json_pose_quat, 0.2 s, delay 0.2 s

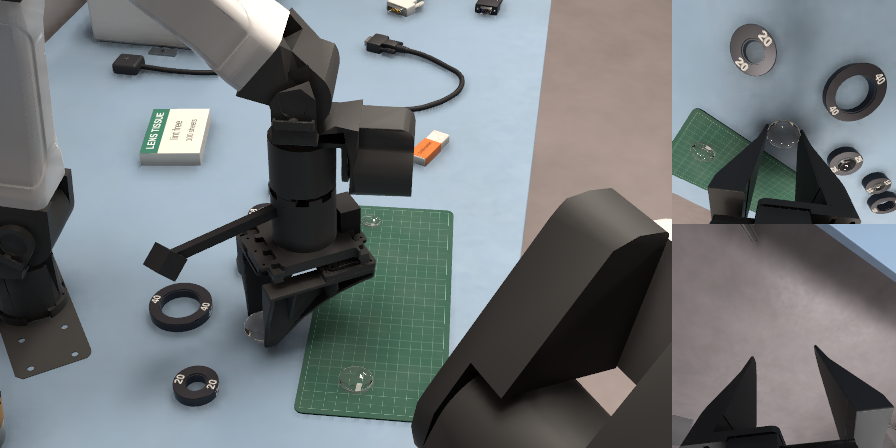R 396 -294 116, 0 2 -100, 1 100 2, 75. L 245 159 13, -2 0 -100, 3 100 0, 39. Camera 30 -460 626, 34 72 -61, 90 -44 -2
{"right": {"position": [0.396, -0.294, 0.116], "rotation": [0.001, 0.005, 1.000, 0.010], "gripper": 0.075}, "left": {"position": [0.245, 0.159, 0.013], "rotation": [0.008, -0.016, -1.000, 0.000], "gripper": 0.039}}

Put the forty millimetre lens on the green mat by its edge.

{"left": {"position": [0.257, 0.157, 0.034], "rotation": [0.009, -0.017, -1.000, -0.001], "gripper": 0.037}}
